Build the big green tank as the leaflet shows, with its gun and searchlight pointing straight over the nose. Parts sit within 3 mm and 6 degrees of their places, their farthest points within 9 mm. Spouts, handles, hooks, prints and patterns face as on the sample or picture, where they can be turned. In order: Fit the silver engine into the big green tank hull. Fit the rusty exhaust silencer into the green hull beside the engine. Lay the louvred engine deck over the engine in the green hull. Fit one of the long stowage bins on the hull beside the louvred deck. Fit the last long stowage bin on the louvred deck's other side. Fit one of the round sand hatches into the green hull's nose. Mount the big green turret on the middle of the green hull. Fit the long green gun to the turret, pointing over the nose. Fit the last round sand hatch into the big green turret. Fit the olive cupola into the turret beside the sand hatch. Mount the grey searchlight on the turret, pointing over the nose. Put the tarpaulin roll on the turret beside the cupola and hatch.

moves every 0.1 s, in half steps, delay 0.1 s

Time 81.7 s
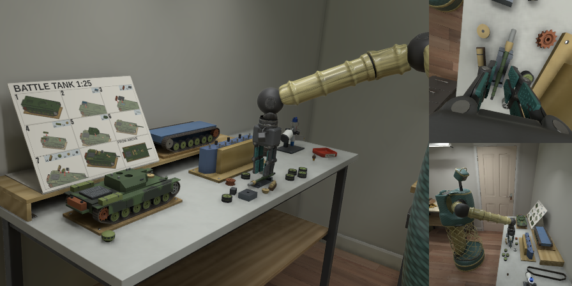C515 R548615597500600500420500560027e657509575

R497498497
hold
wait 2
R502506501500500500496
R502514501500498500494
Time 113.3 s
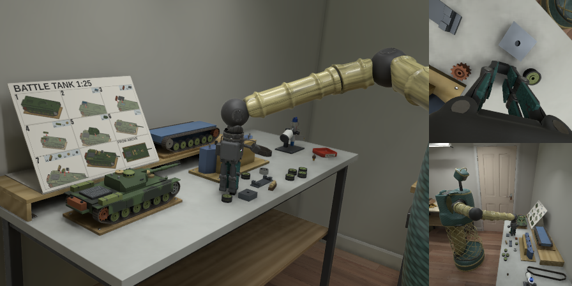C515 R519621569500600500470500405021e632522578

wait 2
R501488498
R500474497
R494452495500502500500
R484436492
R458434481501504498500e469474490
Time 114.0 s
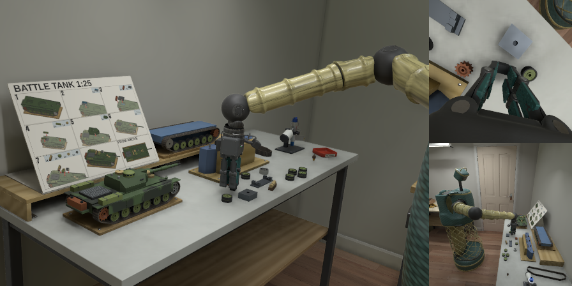C515 R518616569500600500469500405021e633519578

R432442470501508498500
R415454462501512498500
R412458459500512500500
R412460459500510503500e418482474
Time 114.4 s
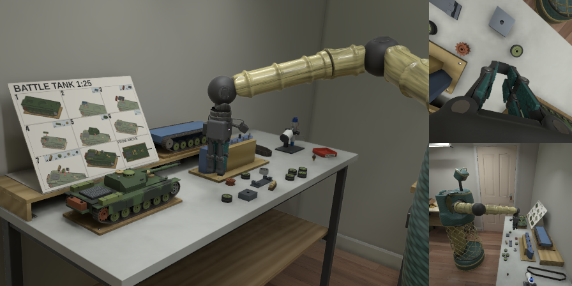C515 R503603562501600500463500407021e616512573

R411460461500510503500e419488473
R411464461500512500500e417490469
R409466459500512500500e418488464
R409466459502512501500e419486460
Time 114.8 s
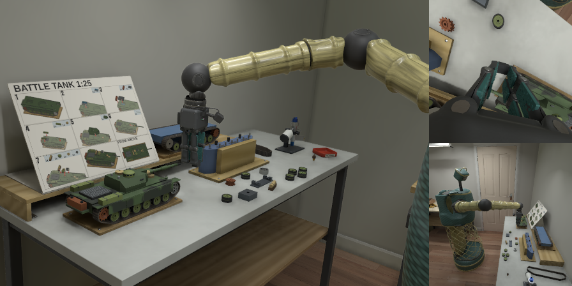C515 R484595554501600499455500411021e598509566

R409466459502510501500e417488456
R408470458502510501500e416494452
R408476458502512501500e415498449
R408484458502512501500e413504445
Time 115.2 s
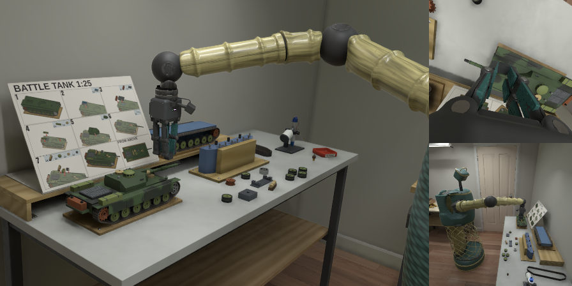C515 R464588545501600500448500415021e580508555

R408492458502512501500e418512443
R419508463502510501500
R438522472500508503500
R467530486
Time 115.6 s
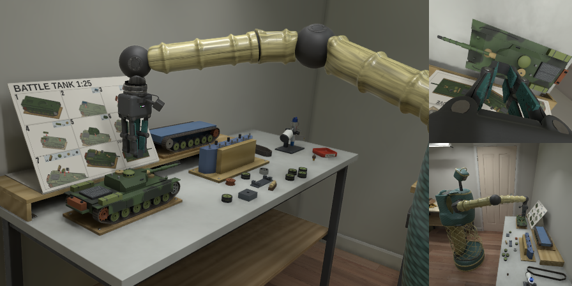C515 R446588536501600500441501419021e563511544

R491524498
R503514503
R503504500500500500500
hold
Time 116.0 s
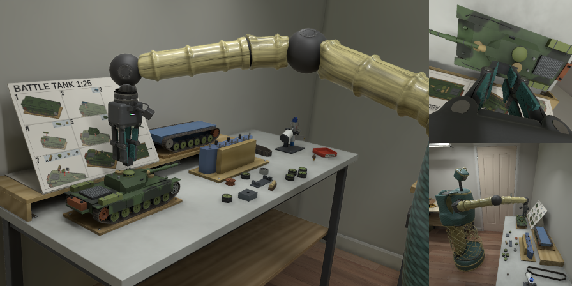C515 R443592536500600500440500420021e562513543

hold
hold
hold
R500500500
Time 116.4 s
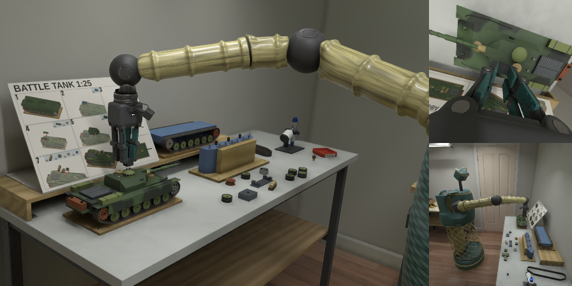C515 R443592536500600500440500420021e562513543

hold
R502502501
hold
hold
hold
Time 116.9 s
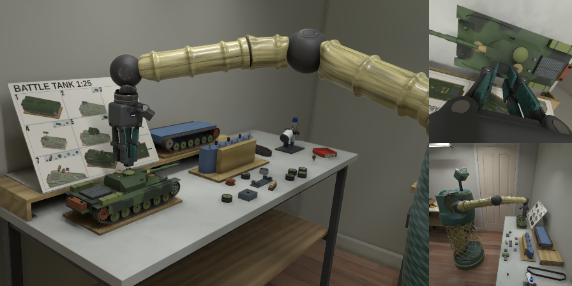C515 R443593536500600500440500420021e562513543

R498504499
R498508499
R500510500
R500506500
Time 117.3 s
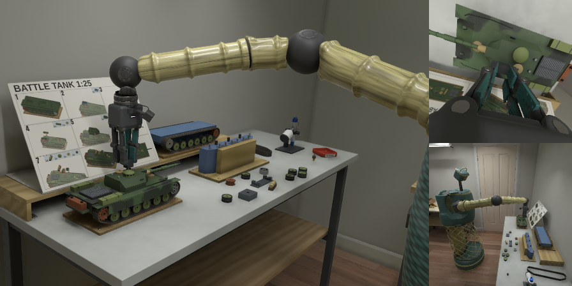C515 R443594536500600500440500420021e562514543

R500504500
R500506500
R500510500
R500514500
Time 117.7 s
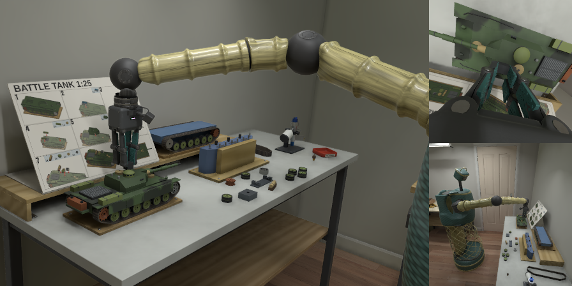C515 R443595536500600500440500420021e562514543

hold
hold
hold
R498518499
R498522499
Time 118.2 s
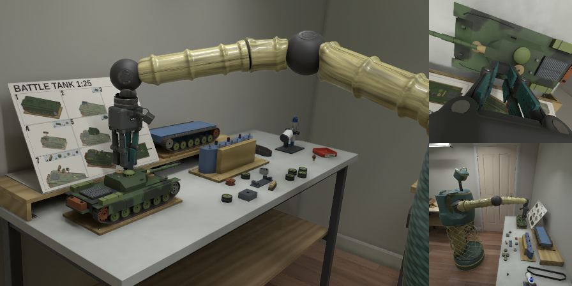C515 R443595536500600500440500420021e561514543

hold
hold
hold
R501520498
R501524498
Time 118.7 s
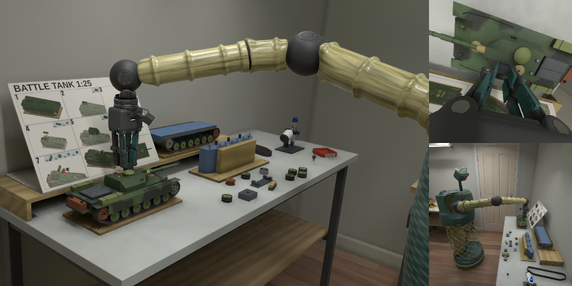C515 R443596536500600500440500420021e561515543

hold
hold
R500512500
R500504500501500498510e503506503
R500502500501500498507
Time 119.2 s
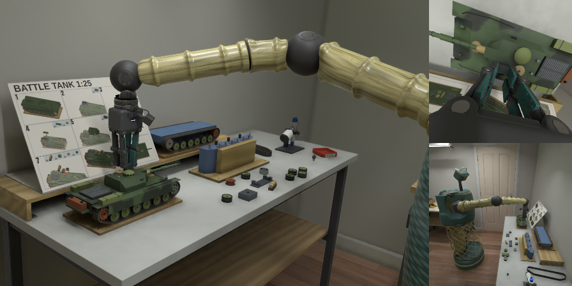C515 R443596536500600500440500420021e561515544

hold
hold
R501496498
R500488500
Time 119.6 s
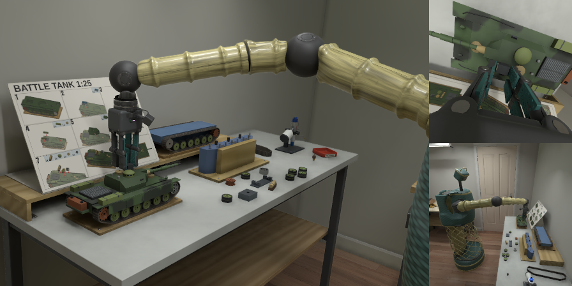C515 R443596536501600500440500420028e561515544

R503478503
R521464506500498500500
R541458516500496500505
R570472529499496502500
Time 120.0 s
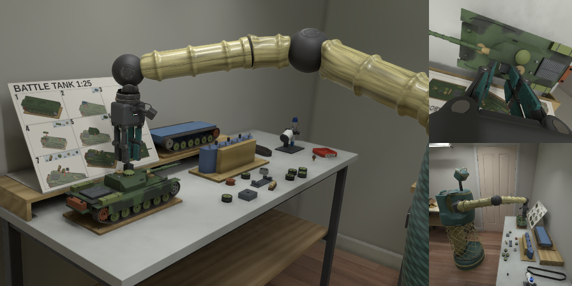C515 R448590538500600500441500419029e566511546

R591492538499494502508e587482561
R600506543498494499500e592492562
R600510543498494499504e591494556
R596514540498494499500e590498551
